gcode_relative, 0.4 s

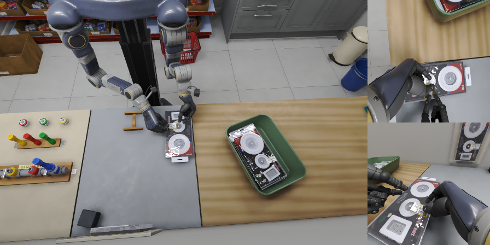R 370 158 38, 11 66 -75, 98 4 17, 1, tips 15 34 126, 16 57 125, 6 44 74, -10 40 66, -22 39 59. L 358 236 81, 61 -47 -65, 15 -73 67, 4, tips 15 -33 124, 15 -60 126, 6 -44 74, -10 -41 66, -21 -39 59. Base. Camera 809 203 951, -45 4 -89, 5 100 2

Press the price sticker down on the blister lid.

T1 G91 G1 X0.9 Y0.4 Z8.2 A0.0 B0.0 C0.0 S0.0
T1 M100 (thumb) 1.4 1.9 -1.0
T2 G91 G1 X0.5 Y0.8 Z-0.4 A0.0 B0.0 C0.0 S4.0
